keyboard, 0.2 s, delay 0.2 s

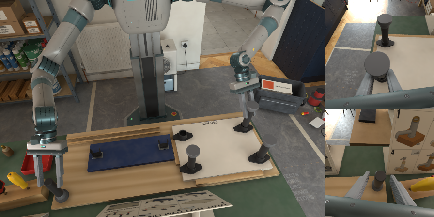R -452 758 340, -3 78 -63, -100 0 4, 64. L 385 755 663, 22 81 -55, -93 0 -37, 30. Base. Camera 1749, -2 73 69, 100 3 0

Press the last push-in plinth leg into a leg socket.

R> x56 L> f13 x30
